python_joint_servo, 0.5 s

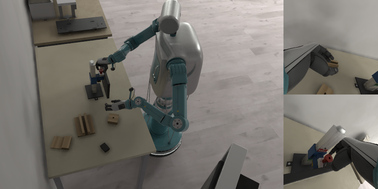R joints 49 10 -60 103 -4 -111 78, 505 -73 219, 14 -7 -99, 88 -45 16, 20, tips 15 22 125, 15 69 125, 7 45 62. L joints -2 62 -25 131 -3 -41 128, 448 236 222, 48 -67 -57, -81 -58 0, 30, tips 16 -24 124, 21 -70 125, 4 -69 125. Torso joints 351. Base. Camera 465 1312 1596, -13 -63 -76, -99 10 9
right.servo_j([0.855, 0.175, -1.040, 1.801, -0.073, -1.942, 1.361])
right.gripper.move(0.020)
right.move_thumb(0.015, 0.022, 0.125)
right.move_index(0.015, 0.069, 0.125)
right.move_middle(0.007, 0.045, 0.062)
left.servo_j([-0.030, 1.077, -0.434, 2.290, -0.053, -0.722, 2.230])
left.gripper.move(0.030)
left.move_thumb(0.016, -0.024, 0.124)
left.move_index(0.021, -0.070, 0.125)
left.move_middle(0.004, -0.069, 0.125)
torso.move(0.351)
base.move(0.000, 0.000, 0.000)

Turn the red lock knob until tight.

right.servo_j([0.847, 0.233, -1.039, 1.860, -0.025, -1.864, 1.290])
right.gripper.move(0.024)
right.move_thumb(0.015, 0.020, 0.125)
right.move_index(0.015, 0.074, 0.125)
right.move_middle(0.007, 0.043, 0.074)
left.servo_j([-0.029, 1.076, -0.435, 2.291, -0.053, -0.724, 2.229])
left.move_index(0.022, -0.069, 0.125)
left.move_middle(0.005, -0.070, 0.125)
